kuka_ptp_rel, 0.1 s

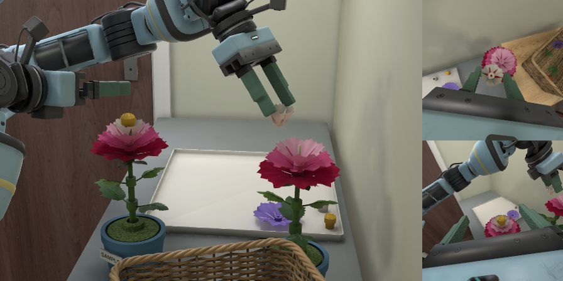R joints 94 35 -30 138 -109 65 21, 418 -35 352, 43 88 -21, 90 -42 10, 110. L joints 137 9 -77 57 -99 76 23, 703 9 324, 54 -29 -79, -47 -88 0, 49. Torso joints 362. Camera 741 -951 619, -14 93 -35, 99 15 0

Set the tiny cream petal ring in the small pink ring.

L: PTP_REL {A1 0.30, A2 -4.00, A3 0.09, A4 -6.74, A5 0.21, A6 -0.76, A7 -2.79}
L: GRIP(47.1)
